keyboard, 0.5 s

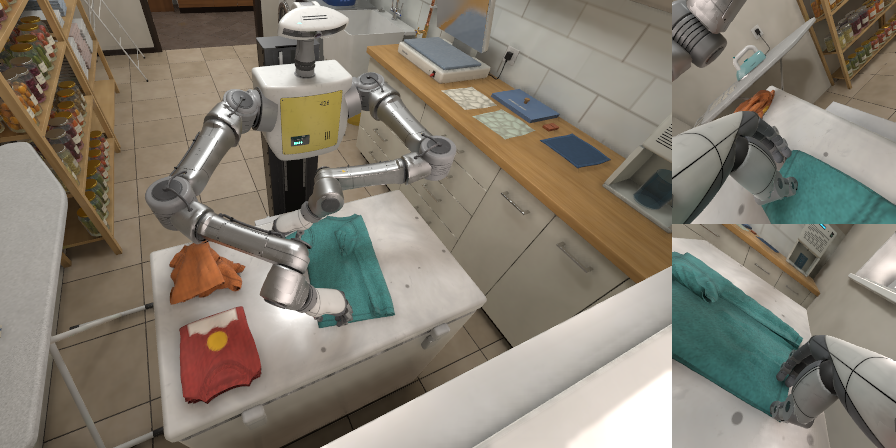R 48 794 381, 3 100 1, 98 -3 19, 30, tips 15 28 134, 25 74 135, 6 74 135, -11 75 131. L -86 792 619, -4 100 -1, 98 4 19, 30, tips 15 -28 134, 24 -74 135, 7 -74 135, -11 -74 131. Base. Camera 829, 6 74 66, 100 -9 0

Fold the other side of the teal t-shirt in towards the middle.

R> f3 x1 L> f2
